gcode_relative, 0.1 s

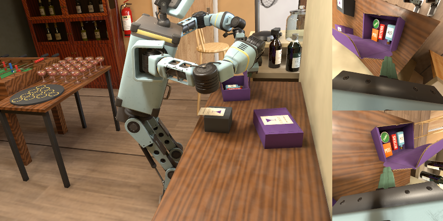R 505 -155 169, 0 56 -83, 0 83 56, 0. L 503 172 172, 1 -58 -82, 0 82 -58, 0. Base. Camera 279 -1589 675, -13 89 -43, 99 10 -10

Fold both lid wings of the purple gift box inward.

T1 G91 G1 X-6.0 Y4.0 Z-0.1
T2 G91 G1 X-6.2 Y-3.7 Z0.0
